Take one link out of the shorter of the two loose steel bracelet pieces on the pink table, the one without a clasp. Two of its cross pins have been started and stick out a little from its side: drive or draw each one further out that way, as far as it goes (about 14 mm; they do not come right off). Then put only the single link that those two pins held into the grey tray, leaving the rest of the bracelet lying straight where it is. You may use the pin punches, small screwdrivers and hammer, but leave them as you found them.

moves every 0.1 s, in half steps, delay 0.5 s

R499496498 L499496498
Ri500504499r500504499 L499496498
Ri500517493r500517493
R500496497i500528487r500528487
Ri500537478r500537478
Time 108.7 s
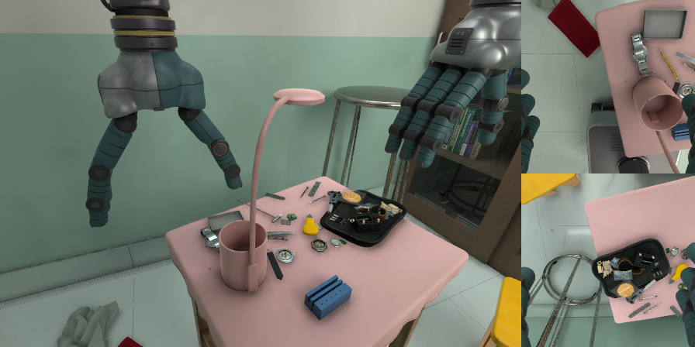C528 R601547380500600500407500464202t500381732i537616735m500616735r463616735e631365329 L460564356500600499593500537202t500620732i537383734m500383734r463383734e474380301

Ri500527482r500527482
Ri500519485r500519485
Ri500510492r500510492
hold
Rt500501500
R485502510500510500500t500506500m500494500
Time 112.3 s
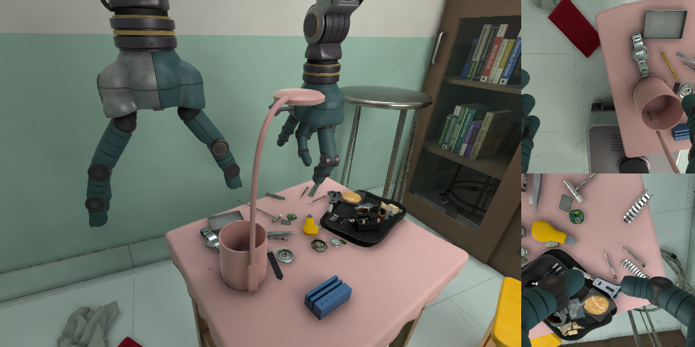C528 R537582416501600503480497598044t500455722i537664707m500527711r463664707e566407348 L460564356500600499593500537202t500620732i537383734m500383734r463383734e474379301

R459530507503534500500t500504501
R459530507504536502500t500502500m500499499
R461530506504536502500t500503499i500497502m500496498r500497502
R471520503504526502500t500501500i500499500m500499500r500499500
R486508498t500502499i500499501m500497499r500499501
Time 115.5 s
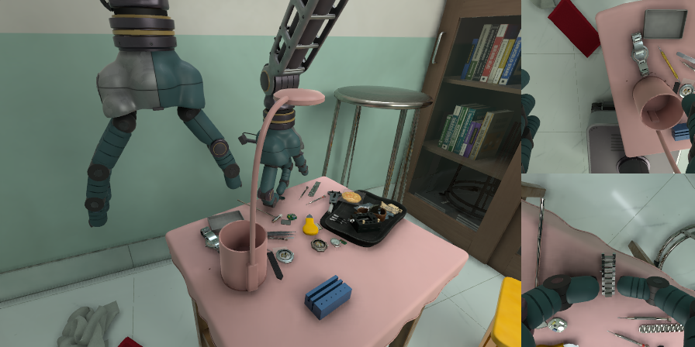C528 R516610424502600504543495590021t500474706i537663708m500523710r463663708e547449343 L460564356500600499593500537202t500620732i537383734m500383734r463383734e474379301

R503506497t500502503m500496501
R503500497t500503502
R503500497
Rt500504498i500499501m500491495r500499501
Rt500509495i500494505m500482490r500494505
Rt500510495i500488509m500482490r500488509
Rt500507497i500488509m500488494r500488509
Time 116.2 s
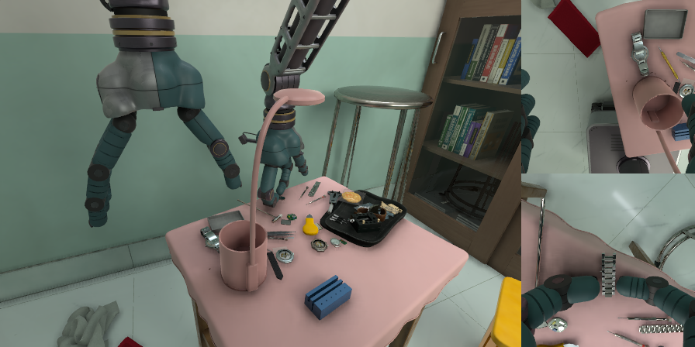C528 R515610423502600504543496590018t500475706i537663708m500522710r463663708e547449343 L460564356500600499593500537202t500620732i537383734m500383734r463383734e474380301

R499498496502506499500t500504499i500490508m500492497r500490508
R497500490503512497500t500501500i500489507m500498499r500489507
R493500485503518497500t500500501i500489507m500499500r500489507
R493500482503520497500t500499501i500495503m500499500r500495503
R491500479503522497500t500500501i500497501r500495502
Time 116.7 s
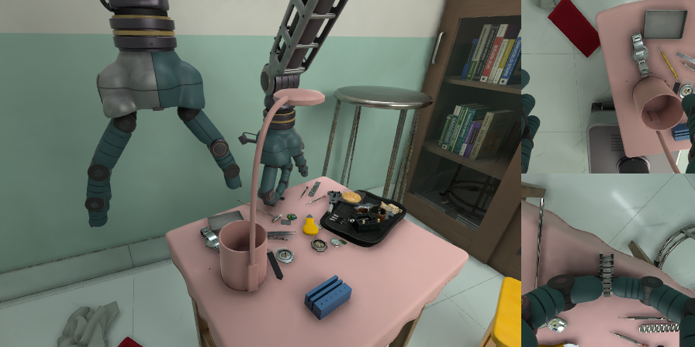C528 R516610424502600504543495590009t500479706i537656713m500516709r463656713e547448343 L460564356500600499593500537202t500620732i537383734m500383734r463383734e474379301

R490500478502526499500i500503498r500500499
R488500476500530500500t500499501i500507495r500505496
R491500476500532500500i500511493m500499500r500510494
R490500478500530500500i500510493r500510494
R487500477500530500500t500498502i500509494r500508494
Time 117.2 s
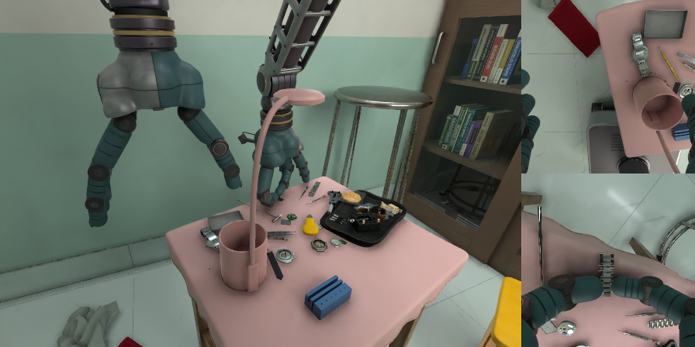C528 R515610422504600506553493584009t500479706i537641724m500517710r463644722e543446341 L460564356500600499593500537202t500620732i537383734m500383734r463383734e474379301

R490500478500530500500i500507495r500506496
R490500478500530500500i500505496r500505496
R491500482500522500500
Ri500502498r500503497
Ri500502498
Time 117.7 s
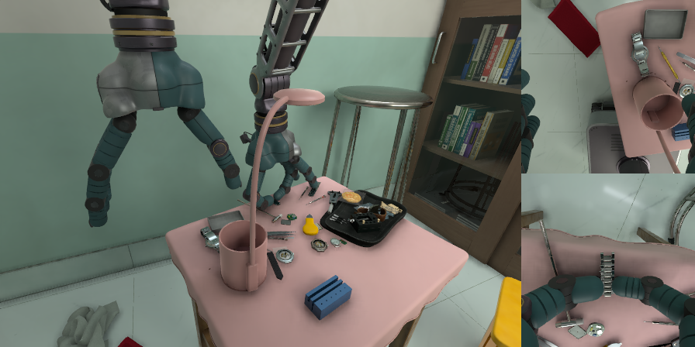C528 R512610417506600506574492567009t500480706i537650718m500517710r463651717e537444338 L460564356500600499593500537202t500620732i537383734m500383734r463383734e474379301

hold
Ri500502499
Rt500499501i500501500m500499500r500503498
Rt500500499i500498501m500499500r500499501
Rt500499500i500498501m500501500
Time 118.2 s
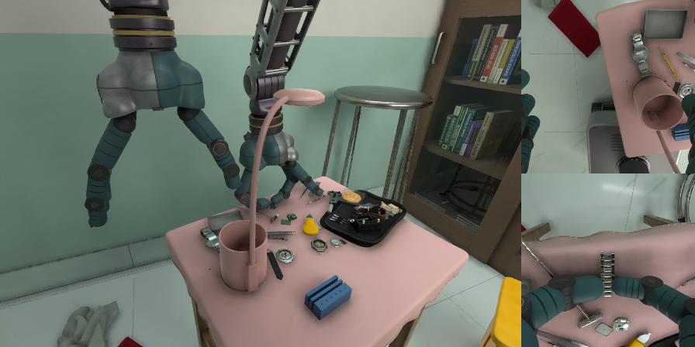C528 R509610413507600504587492550009t500480706i537657712m500517710r463653716e534444336 L460564356500600499593500537202t500620732i537383734m500383734r463383734e474379301

Rt500498500i500499500m500502500
Rt500496501m500503500
Rt500495501m500504500
Rt500494501
hold
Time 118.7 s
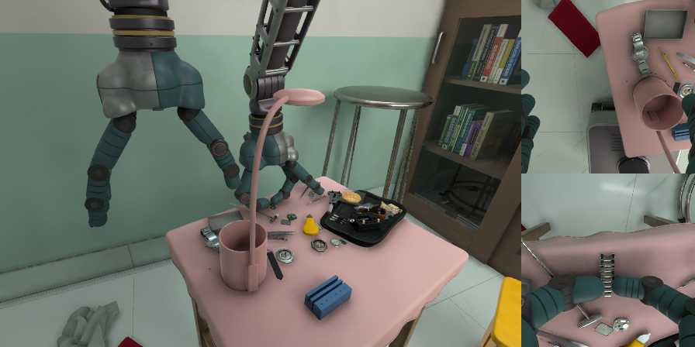C528 R509610413506600504586492550009t500480706i537659711m500517711r463657713e534444336 L460564356500600499593500537202t500620732i537383734m500383734r463383734e474379301

Rt500495502
hold
Rt500496502
hold
Rt500497503
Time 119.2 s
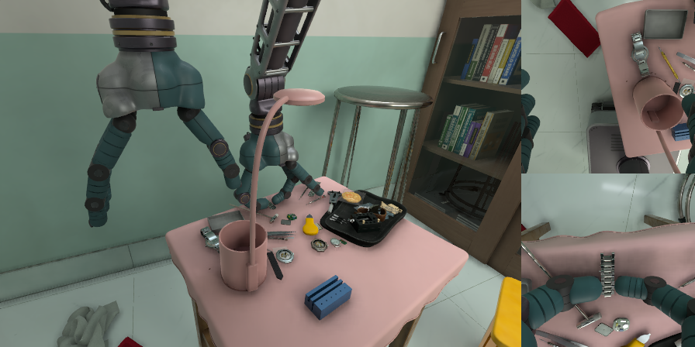C528 R510610413506600504586493550016t500477705i537658711m500521711r463655715e534444336 L460564356500600499593500537202t500620732i537383734m500383734r463383734e474379301

Rt500497503
hold
R500492497
R500476497
R500454497
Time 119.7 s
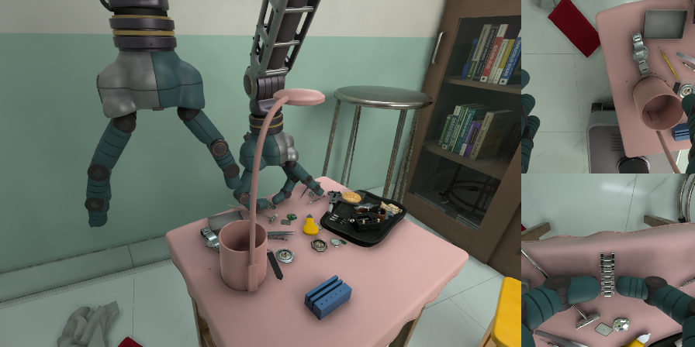C528 R510610413506600504586492550019t500474706i537658711m500521711r463655715e534444336 L460564356500600499593500537202t500620732i537383734m500383734r463383734e474379301

R499432498t500502500i500503498m500501500r500504497
R500438497i500504497r500506494
R502466499i500504497m500501500r500507494
Ri500503498m500501500
Ri500502498
Rr500504496
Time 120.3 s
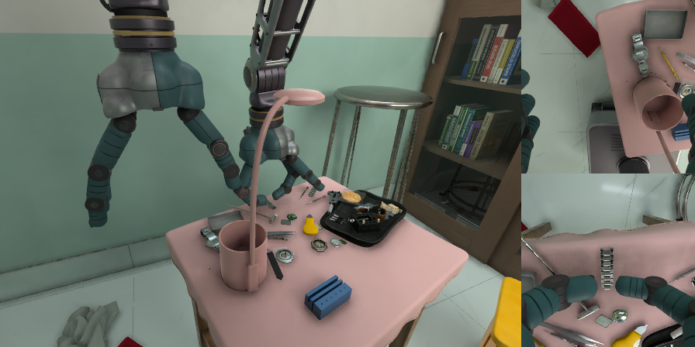C528 R509604413506600505586492550021t500472708i537658711m500522711r463655715e533439336 L460564356500600499593500537202t500620732i537383734m500383734r463383734e474379301

R507492492501494502500t500505500m500495500r500503497 L486494508500498500500
R515490480502482506500i500504496 L457490527501494502500
R522486473505472509500m500495500 L436486541500490503500
R523486468506468511500t500500499m500498499 L428486545500490503500
R521486468504468512500t500504498i500502498m500493496r500500499 L429486546500490503500
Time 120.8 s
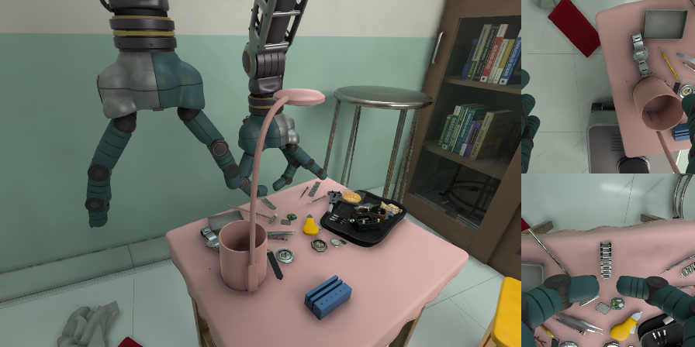C528 R509598413507600504586492550021t500474708i537662709m500523711r463662709e533432335 L460564356500600499593500537202t500620732i537383734m500383734r463383734e474379301

R522486470502468512500t500499500i500506495m500499500r500504496 L428488545500490503500
R523486471502470512500t500502499i500503497m500495498r500502498 L429486546501490504500
R523486471503470510500t500500501i500506494m500503502r500507494 L431488545503490503500
R522488470503470510500t500501501i500506495r500504496 L463500543503494503500
R523488471502468512500i500506494m500503502r500506494 L514524537503498503500
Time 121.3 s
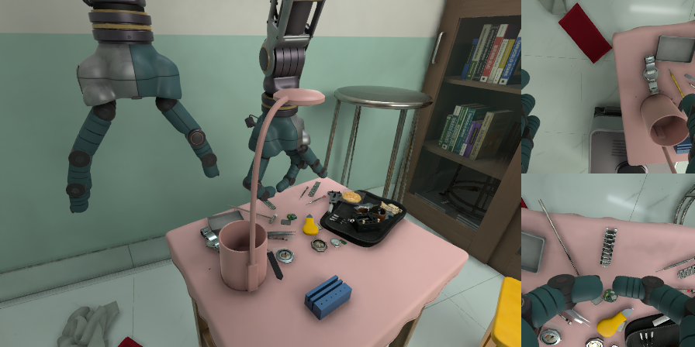C528 R513596407499600510574494567011t500478707i537659712m500517710r463660710e538420337 L447562365499600498590502543202t500620732i537383734m500383734r463383734e471383302

R524488473502468512500i500506494 L560542534
R524488473502470512500i500505495 L575548532
R523488471502470512500 L575548532e542550530
R523488471502470512500i500506494 L570548533
R515498465499476508500i500506494 L569546532
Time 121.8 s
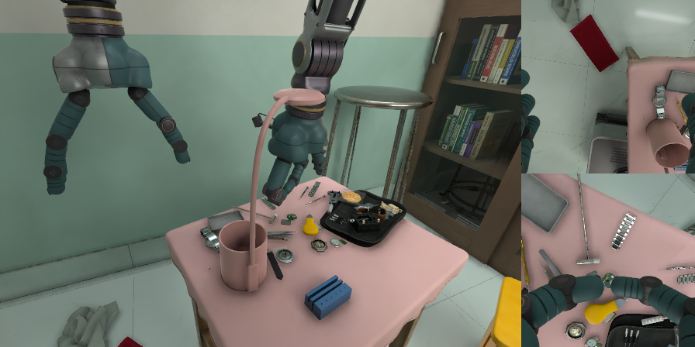C528 R519593400486598513551496586008t500480707i537660711m500516710r463661710e555409344 L432561377498600496587503550202t500620732i537383734m500383734r463383734e465394304

R504514453i500506494 L569546532
R494530441497498503500i500506494 L569546532
R491534438 L567548533
R491532441 L567546533
R491530441 L566546532
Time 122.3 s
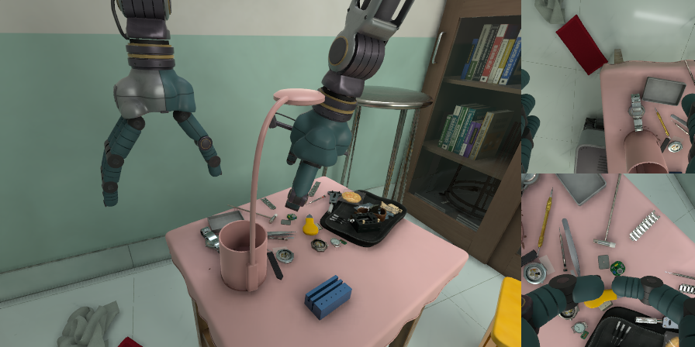C528 R524591393474596512523495597009t500480708i537659711m500517711r463664706e578405351 L450575386496600496586505550202t500620732i537383734m500383734r463383734e475406312

R494524451i500506494 L569546532
L569546532
L553536524
Ri500507494 L524516511
hold
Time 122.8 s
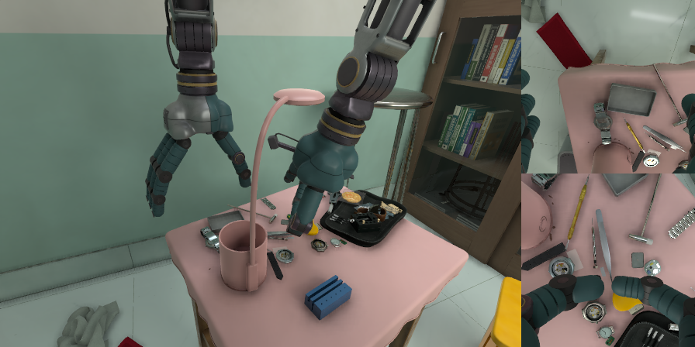C528 R522599378472596510521496598008t500480708i537658712m500517711r463664706e579409352 L468588395496600496587505550202t500620732i537383734m500383734r463383734e487421318

hold
R500496497
hold
R499498498
R497498497 L499494496
